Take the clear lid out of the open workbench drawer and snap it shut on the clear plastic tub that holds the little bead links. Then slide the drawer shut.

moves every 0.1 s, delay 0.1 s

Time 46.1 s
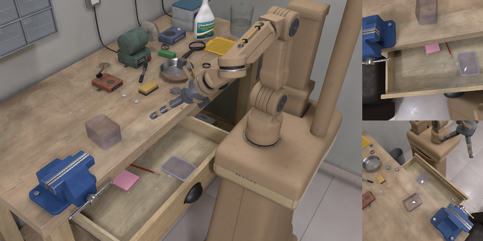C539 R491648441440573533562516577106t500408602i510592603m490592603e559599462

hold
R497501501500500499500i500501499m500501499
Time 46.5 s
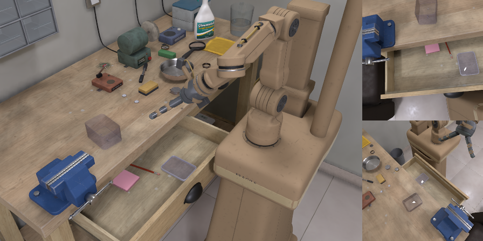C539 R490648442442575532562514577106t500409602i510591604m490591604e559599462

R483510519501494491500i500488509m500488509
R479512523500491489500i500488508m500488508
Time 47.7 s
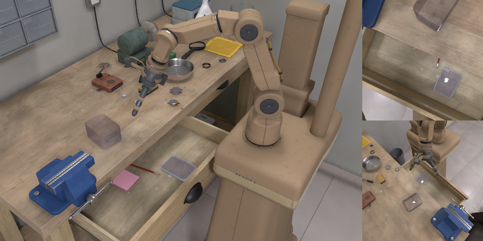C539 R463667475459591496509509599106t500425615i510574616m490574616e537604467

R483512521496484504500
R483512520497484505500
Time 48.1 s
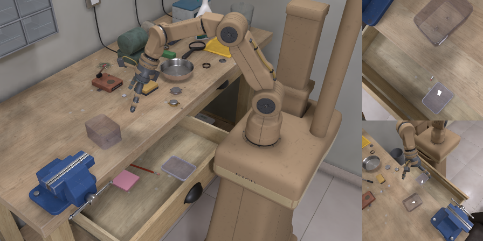C539 R456672484457588480484514598106t500425615i510574616m490574616e529610476

R485510517498486509500
R486510516499486509500
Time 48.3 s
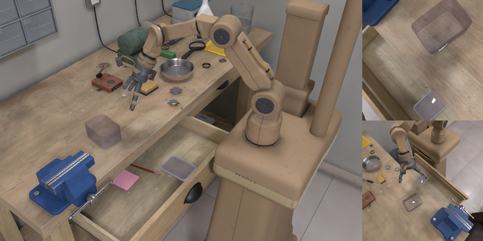C539 R453674488453584473472515595106t500425615i510574616m490574616e526614480

R485511515500486510500
R484512513500486510500
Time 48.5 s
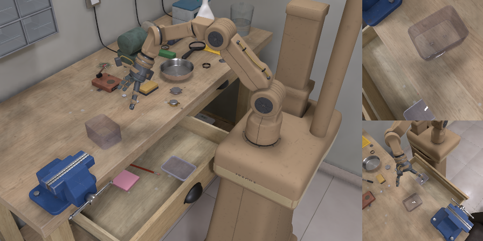C539 R450676492451581467461513591106t500425615i510574616m490574616e523618484

R483515511501487511500
R481517509501488511500
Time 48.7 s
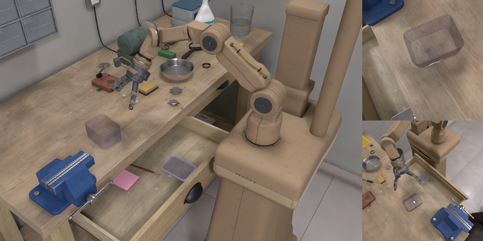C539 R446680494448577462450509586106t500425615i510574616m490574616e519624488

R480521503502489510500
R479525498502491509500
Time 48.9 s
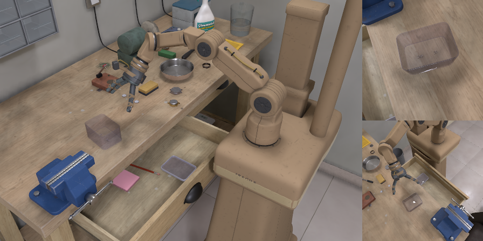C539 R441684495446573458442504582106t500425615i510574616m490574616e516631491

R483522494501495505500
R488516493501499502500
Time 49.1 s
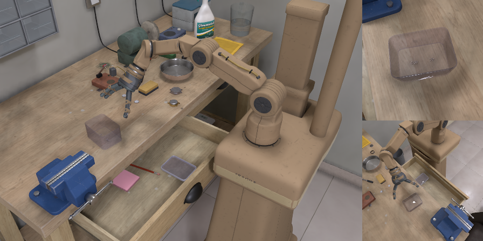C539 R438689494445571456438501579106t500425615i510574616m490574616e513638492

R494509495501500501500
R498503497
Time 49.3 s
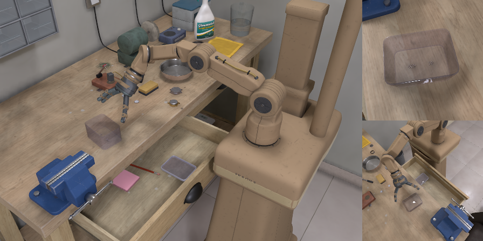C539 R436692493444571457438500579106t500425615i510574616m490574616e512640491

hold
hold
hold
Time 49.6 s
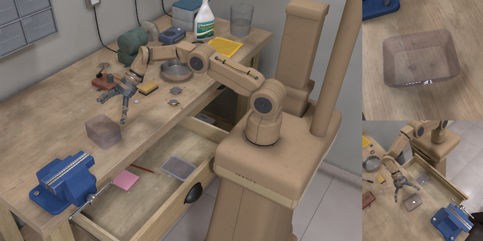C539 R436692493444571457438500579106t500425615i510574616m490574616e512640491

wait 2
R499499498
hold
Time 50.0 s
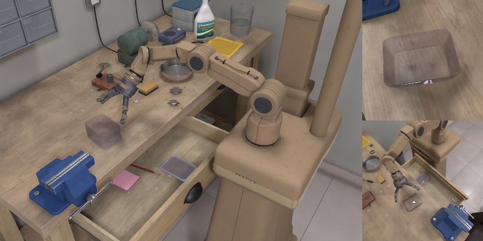C539 R436691493444571457438500579106t500425615i510574616m490574616e512640491

hold
hold
R498509496498499502500
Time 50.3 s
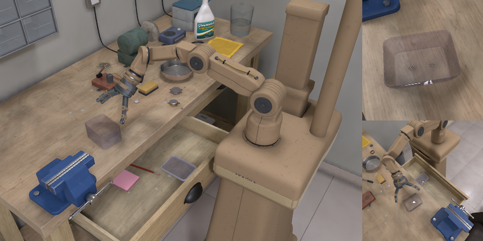C539 R436691493444571457438500579106t500425615i510574616m490574616e512640491

R495518493497497504500
R494522493497497504500
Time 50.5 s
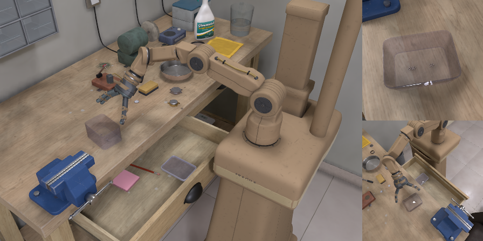C539 R435694492443569455437500578106t500425615i510574616m490574616e511643491

R494523494498498503500
R495520495
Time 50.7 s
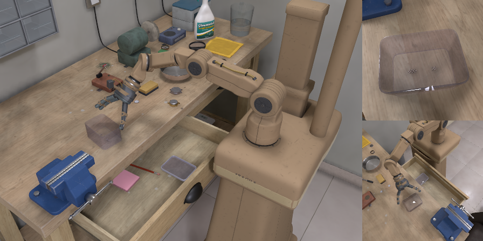C539 R434699491442566452436500577106t500425615i510574616m490574616e510648492

R496514496
R498507498
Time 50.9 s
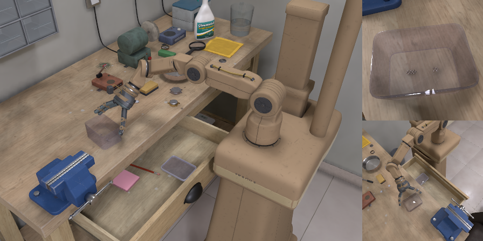C539 R433703490442566451435500576106t500425615i510574616m490574616e510652492

R499502499
hold
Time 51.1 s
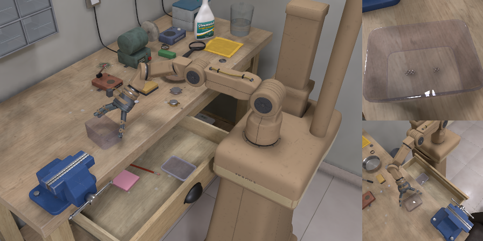C539 R433704490442566451435500576106t500425615i510574616m490574616e510652492

hold
Rt500505503i500495503m500495503
Rt500510507i500489507m500489507
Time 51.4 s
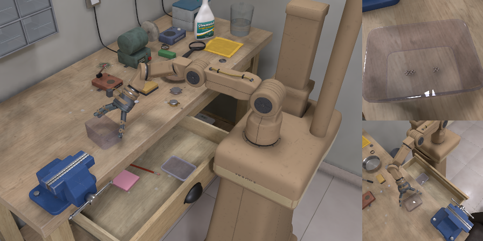C539 R433704490442566451435500576106t500425615i510574616m490574616e510653492

Rt500510507i500489507m500489507
Rt500511504i500489504m500489504
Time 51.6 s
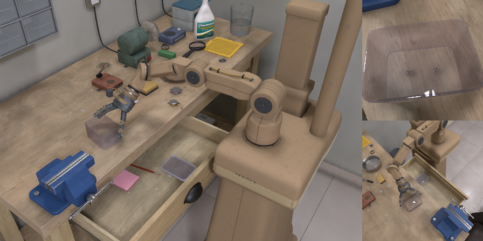C539 R433704490442566451435500576106t500431619i510568620m490568620e510652492

Rt500503501i500498501m500497501
Rt500504501i500496502m500499500
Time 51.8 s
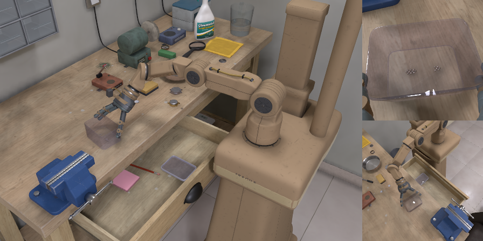C539 R433704490442566451435500576106t500435621i510566621m490563623e510652492

Rt500506503i500494503m500497502
Rt500508503i500491503m500495502
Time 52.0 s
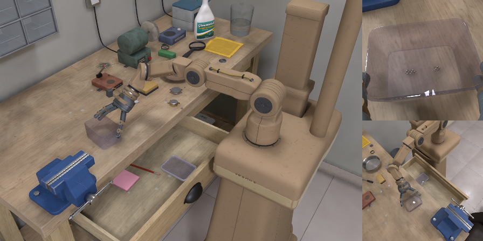C539 R433704490442566452435499576106t500435621i510566621m490563622e510652492

hold
Rt500510504i500488505m500491503
hold
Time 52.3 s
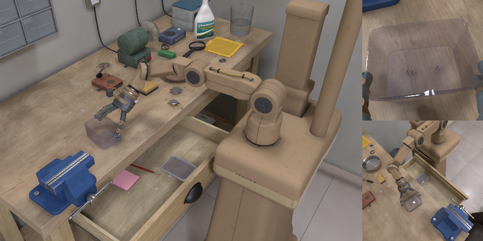C539 R433704490442566452435499576106t500438622i510564622m490561623e510652492

hold
R502496498
R506493497499500500500
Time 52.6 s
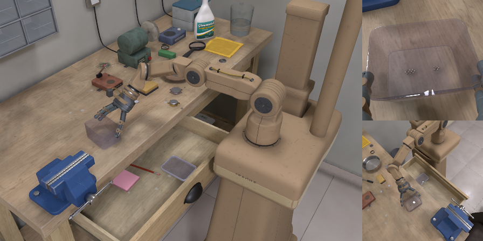C539 R433704490442566452435499576106t500438623i510564622m490560624e510651492

R513493497499501500500
R519495497
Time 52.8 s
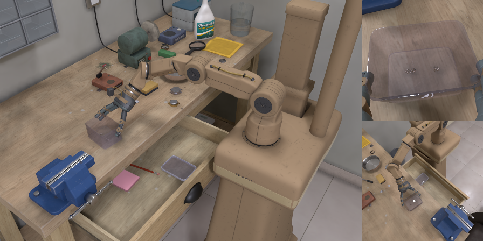C539 R434702489442565451436500577106t500438623i510563623m490560624e511644492

R521500496500501499500
R518504496500501499500
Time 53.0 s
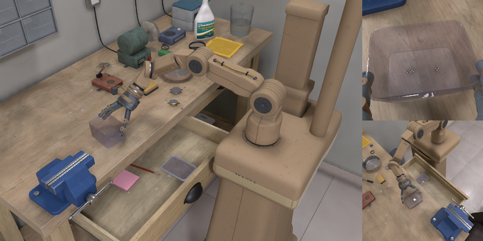C539 R439702489441565452437500577106t500438623i510563623m490560624e513638491

R512507497500501500500
R505507498
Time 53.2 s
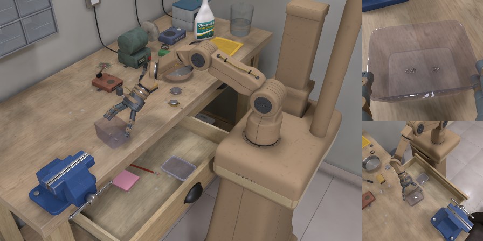C539 R443703488441565452437500578106t500438623i510563623m490560624e514636492

R502505499
hold
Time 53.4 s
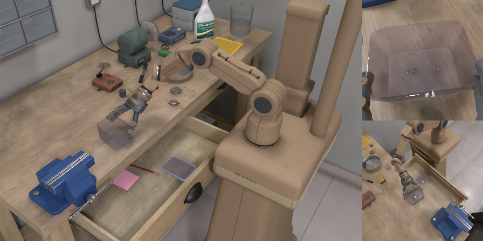C539 R444704488440565453438500578106t500438623i510563623m490560624e514636492

hold
R499501498500500499500t500507503m500493503
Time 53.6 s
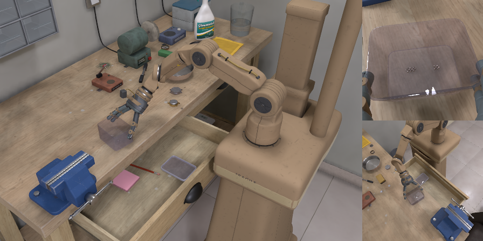C539 R444704488440565453438500578106t500438623i510563623m490560624e514636492

hold
hold
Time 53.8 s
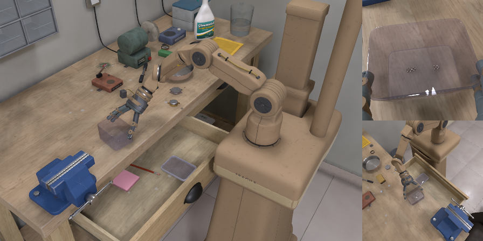C539 R444704488441565453438499578106t500438623i510563623m490560624e514636492

Rt500506502i500493503m500494502
Rt500502501i500498501m500498501
Rt500499500i500501500m500501500
Ri500501499m500501499
Rt500499499i500500499m500501499
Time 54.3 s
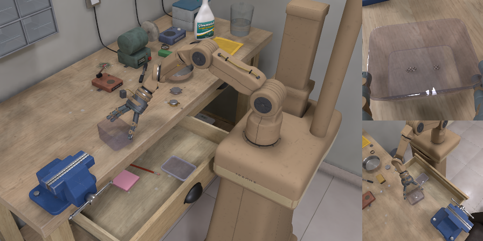C539 R444704488441565453438500578106t500435622i510567621m490562624e514636491

Rt500499499i500500499m500502498
Rt500495497i500504498m500506497
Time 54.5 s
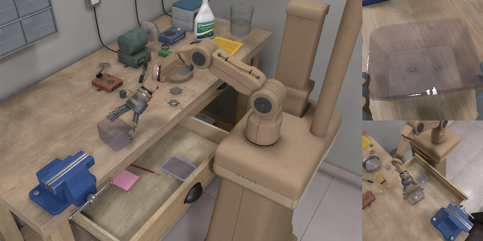C539 R444704488441565453438500578106t500434621i510567621m490563623e514636492

Rt500490493i500510494m500511494
Rt500490493i500510493
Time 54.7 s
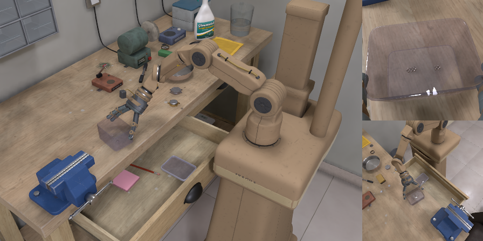C539 R444704488441565453438500578106t500430618i510570619m490568620e514636492

Rt500495496i500504497m500506496
hold
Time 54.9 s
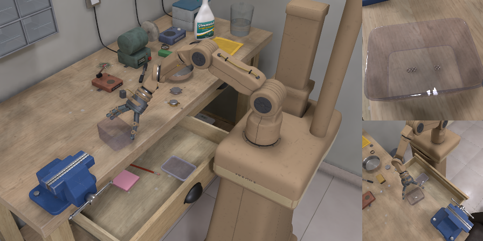C539 R444704488441565453438500578106t500425614i510575615m490573617e514636492

Rt500500501
R500498500
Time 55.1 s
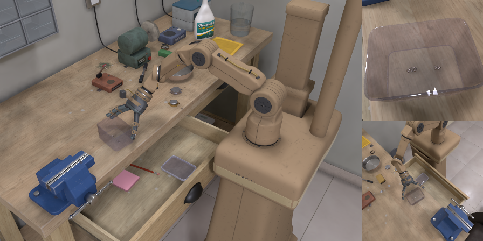C539 R444704488441565453438500578106t500424614i510575616m490574617e514636492

R504490502
R508481505
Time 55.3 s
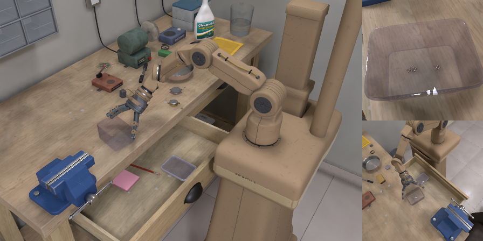C539 R444702489441565453438500578106t500424615i510574616m490574616e515635492

R513472508
R520469508501498499500
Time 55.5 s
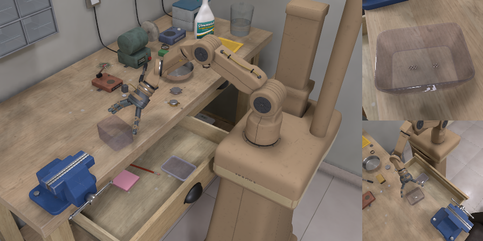C539 R447696491441565453438500578106t500425615i510574616m490574616e518630492

R531480503504495498500
R541495497505493497500
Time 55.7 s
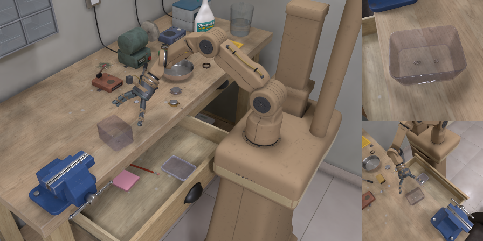C539 R454691492443567453435499576106t500425615i510574616m490574616e522624491

R546505493506492496500
R547510492506491495500
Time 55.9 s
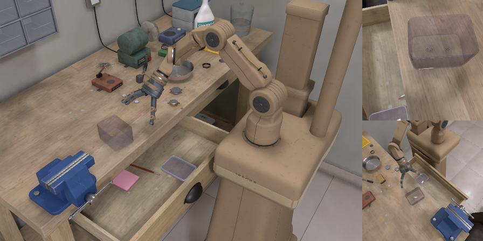C539 R464692491447571453431497573106t500425615i510574616m490574616e526619491

R546514491506491495500
R544518491506491495500
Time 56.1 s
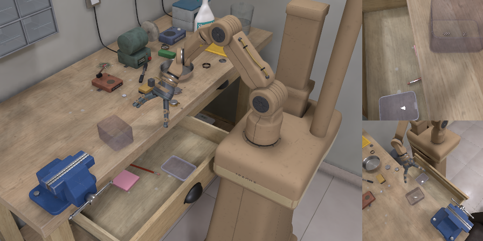C539 R475695489452574453427496568106t500425615i510574616m490574616e530615490

R539524492506492495500
R533532494505493496500
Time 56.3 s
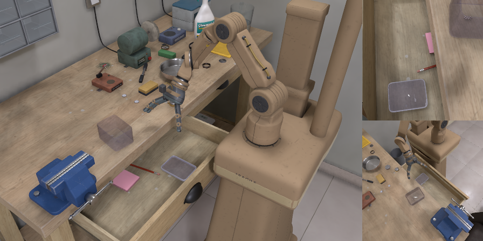C539 R484700487457578454423495564106t500425615i510574616m490574616e532614490

R524540495504495497500
R515545497502497497500
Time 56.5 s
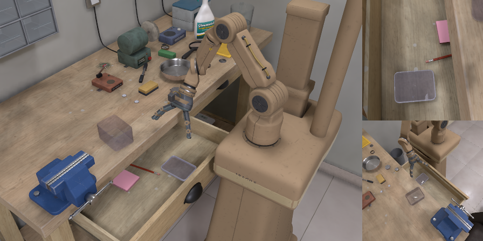C539 R490709486460580455421495560106t500425615i510574616m490574616e530617493

R509548498501498498500
R504548499501499499500
